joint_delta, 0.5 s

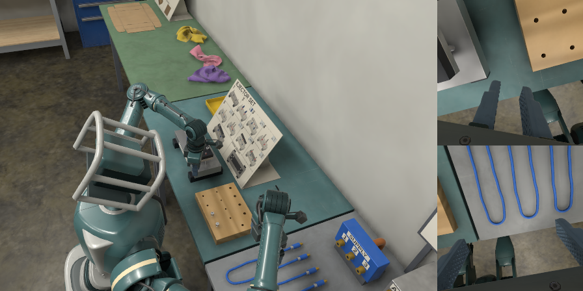R joints 123 55 -89 106 -63 111 -124, 384 -251 247, 0 0 -100, 0 -100 0, 110. L joints 123 56 -105 125 111 -90 37, 347 205 129, 0 1 -100, -51 -86 -1, 26. Torso joints 278. Base. Camera 15 -673 1140, 32 66 -68, 92 -39 5

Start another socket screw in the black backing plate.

R499501500501499499500500 L456273486452488621860500 B500500500
